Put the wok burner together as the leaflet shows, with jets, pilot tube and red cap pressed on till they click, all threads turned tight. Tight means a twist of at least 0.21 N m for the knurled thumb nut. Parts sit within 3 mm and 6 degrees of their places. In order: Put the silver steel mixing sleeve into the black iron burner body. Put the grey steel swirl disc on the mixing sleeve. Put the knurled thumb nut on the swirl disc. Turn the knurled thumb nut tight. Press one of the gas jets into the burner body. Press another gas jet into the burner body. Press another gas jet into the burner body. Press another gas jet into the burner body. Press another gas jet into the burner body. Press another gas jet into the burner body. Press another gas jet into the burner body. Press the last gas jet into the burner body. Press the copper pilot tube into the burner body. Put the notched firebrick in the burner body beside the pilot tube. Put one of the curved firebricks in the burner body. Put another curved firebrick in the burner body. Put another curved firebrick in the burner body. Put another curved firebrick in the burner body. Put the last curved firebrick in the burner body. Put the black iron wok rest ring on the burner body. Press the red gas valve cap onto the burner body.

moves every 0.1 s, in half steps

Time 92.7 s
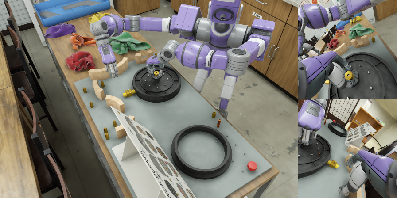C546 R445705499500600500534500406068t515505624i524588626m506588625r490540566e469684579 L501715503502600499585498447030t515476624i524430626m505432624r490459558e585664457

L502500500500420500500t500504500m501496501r500501506e514432512
L500500500500420500500t500501500r500501506e498478510
L500500502500418500500t500497500i500503500m500501500r500500505e484518506
L498498500502414502500t500491500i500508500m500507500r500500503e472530512
L498498500500410502500t500487500i500513500m500512500
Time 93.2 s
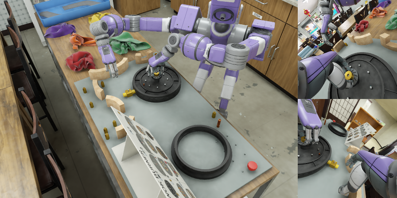C546 R445705499500600500534500406068t515505624i524588626m506588625r490540566e469684578 L501715503501600501598499522026t515474625i524433626m506433625r490460566e584659459

L498498500500436500500t500497500i499502500m500501500
L498500500500474500500t501490497i499503498m500502498r500500499
Lt504478492i498507496m500507495r500500497
Lt505469487i498513495m499513494
L500498500498502500500r500500497
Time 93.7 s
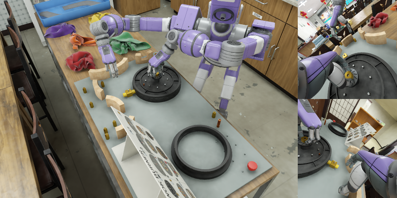C546 R445705499500600500534500406068t515505624i524588626m506588625r490540566e469684578 L502715504501600501591499541019t514471624i524437624m506436624r490460564e580658463

L498498498498512500500t504470488i498515495m499513495r500500497
L498498498500526500500
L498498498502550500500r500500497
L498500498500574498500r500499497
L498498498500584500500
